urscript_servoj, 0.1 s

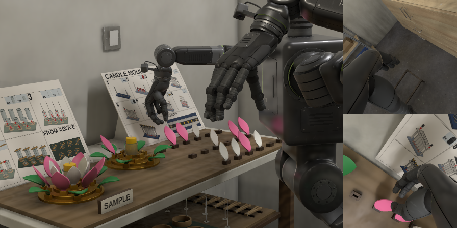R joints 111 97 -108 102 80 -85 49, 314 -540 107, -32 32 -89, 64 -62 -45, 14, tips 15 32 124, 24 62 125, 6 61 126, -10 40 65, -21 39 60. L joints 66 119 -27 136 97 -86 56, 242 423 317, 0 0 -100, -87 -50 0, 96, tips 15 12 123, 21 -106 124, 4 -106 125, -13 -107 122, -28 -104 102. Torso joints 314. Base. Camera 436 1410 504, -8 -98 -19, -100 8 -3
servoj([1.9383, 1.6987, -1.8892, 1.7723, 1.3994, -1.4799, 0.8569]) # right
rq_move(217) # right
set_thumb([0.015, 0.032, 0.124]) # right
set_index([0.024, 0.062, 0.125]) # right
set_middle([0.006, 0.061, 0.126]) # right
set_ring([-0.010, 0.040, 0.065]) # right
set_little([-0.021, 0.039, 0.060]) # right
servoj([1.1461, 2.0773, -0.4766, 2.3811, 1.6931, -1.5023, 0.9830]) # left
rq_move(0) # left
set_thumb([0.015, 0.012, 0.123]) # left
set_index([0.021, -0.106, 0.124]) # left
set_middle([0.004, -0.106, 0.125]) # left
set_ring([-0.013, -0.107, 0.122]) # left
set_little([-0.028, -0.104, 0.102]) # left
set_torso([0.314])
set_base([0.000, 0.000, 0.0000])

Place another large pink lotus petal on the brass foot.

servoj([1.9312, 1.7030, -1.8919, 1.7769, 1.3979, -1.4719, 0.8607]) # right
set_thumb([0.015, 0.033, 0.124]) # right
set_index([0.024, 0.061, 0.125]) # right
set_ring([-0.010, 0.040, 0.066]) # right
servoj([1.1468, 2.0780, -0.4787, 2.3820, 1.6928, -1.5010, 0.9830]) # left
set_base([0.000, 0.000, -0.0001])
